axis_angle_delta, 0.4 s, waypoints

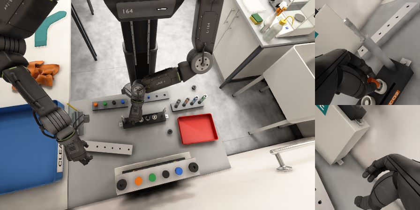R 511 -317 192, 0 0 -100, 99 17 0, 36, tips 12 15 104, 20 64 106, 6 64 105, -8 34 55, -18 33 50. L 370 -116 68, 5 -4 -100, -94 34 -6, 4, tips 13 -31 104, 20 -49 106, 5 -46 105, -8 -36 47, -18 -35 43. Base. Camera 591 -86 829, -34 14 -93, 20 98 8

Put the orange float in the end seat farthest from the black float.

right position: 0.0 0.0 0.0; gripper: 3.6; thumb: 0.0 0.0 0.0; index: 0.0 0.0 0.0; middle: 0.0 0.0 0.0; ring: 0.0 0.0 0.0; little: 0.0 0.0 -0.1
left position: 0.0 0.1 -0.6; rotation: -0.83 -0.56 -0.02 1.0; gripper: 0.0; thumb: 0.2 -1.0 -0.3; index: -0.2 0.8 -0.3; middle: 0.0 0.3 -0.1; ring: 0.0 0.0 0.0; little: 0.0 0.1 0.0
base: 0.0 0.0 0.0
